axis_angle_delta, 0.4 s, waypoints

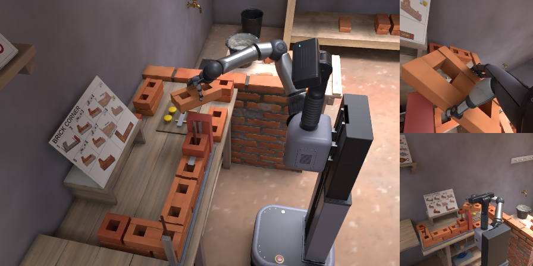R 551 -189 322, 15 14 -98, 69 -72 0, 81, tips 13 -12 101, 17 98 97, 3 98 100, -11 99 97. Base. Camera 182 989 1344, 20 -66 -72, -97 -23 -7

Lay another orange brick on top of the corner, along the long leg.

position: -2.6 11.7 1.7; rotation: 0.00 0.00 1.00 13.1; thumb: 0.0 2.6 0.4; index: 0.0 -1.3 0.4; middle: 0.0 -0.9 0.1; ring: 0.0 -0.4 0.2
base: 0.0 0.0 0.0
